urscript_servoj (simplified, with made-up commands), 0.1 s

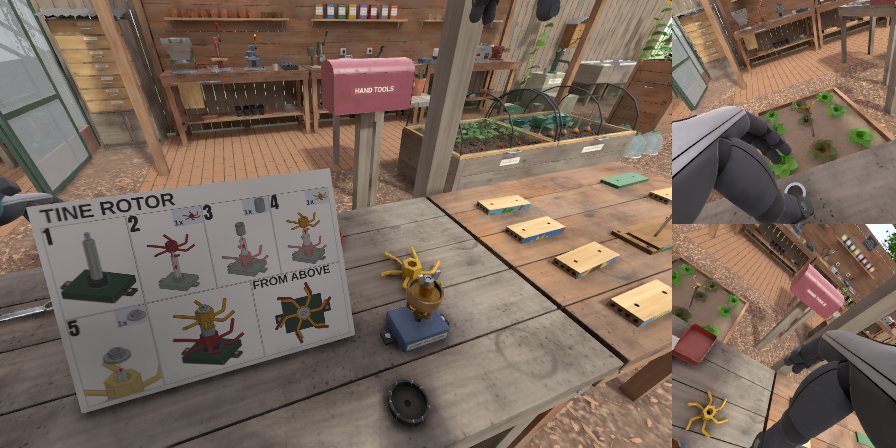R joints 132 26 -58 67 73 -115 37, 530 -205 477, 0 0 -100, 100 0 0, 96, tips 15 -12 123, 21 106 124, 4 106 125. L joints 91 58 -73 52 93 -50 20, 677 494 112, 18 -39 -90, -92 -39 -2, 52, tips 15 -13 124, 21 -80 126, 4 -80 125. Torso joints 249. Base. Head -4 35. Camera 181 -6 460, 82 -5 -57, -6 -100 0
right: servoj([2.3114, 0.4514, -1.0199, 1.1743, 1.2814, -2.0055, 0.6386])
right: rq_move(0)
right: set_thumb([0.015, -0.012, 0.123])
right: set_index([0.021, 0.106, 0.124])
right: set_middle([0.004, 0.106, 0.125])
left: servoj([1.5865, 1.0058, -1.2757, 0.9027, 1.6170, -0.8801, 0.3539])
left: rq_move(116)
left: set_thumb([0.015, -0.013, 0.124])
left: set_index([0.021, -0.080, 0.126])
left: set_middle([0.004, -0.080, 0.125])
set_torso([0.249])
set_base([0.000, 0.000, 0.0000])
set_head([-0.0619, 0.6100])

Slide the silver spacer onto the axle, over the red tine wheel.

right: servoj([2.3110, 0.4521, -1.0198, 1.1732, 1.2812, -2.0047, 0.6371])
left: servoj([1.5945, 1.0016, -1.2847, 0.9061, 1.5984, -0.8866, 0.3654])
left: rq_move(117)
left: set_thumb([0.015, -0.012, 0.124])
left: set_index([0.021, -0.080, 0.125])
set_base([0.000, 0.000, 0.0004])
